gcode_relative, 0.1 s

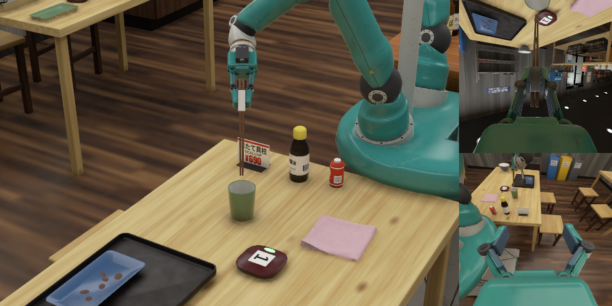R 435 -74 366, 1 95 -31, 99 2 11, 96. L 284 513 275, -44 75 -50, -86 -50 0, 16. Camera -594 1935 1020, 48 -74 -47, -85 -53 -2

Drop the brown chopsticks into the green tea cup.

T2 G91 G1 X-0.9 Y0.2 Z-4.1 A-0.1 B0.2 C-0.1 S14.1
